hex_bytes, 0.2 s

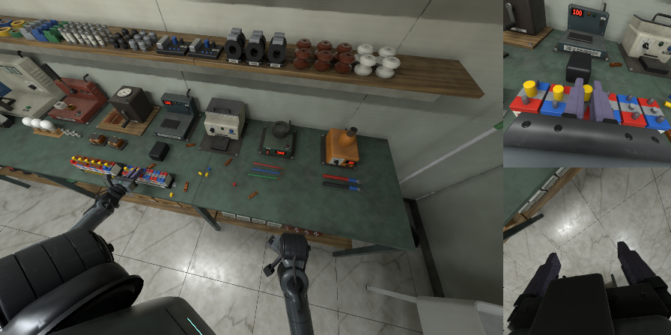R 116 727 46, 0 100 0, 80 0 -60, 94. L -615 790 445, 20 26 95, 98 0 -20, 15. Base. Camera 1794, 0 86 51, 100 0 0

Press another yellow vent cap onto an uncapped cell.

8008008008008008000007C580080E8037D180BFFF800800800
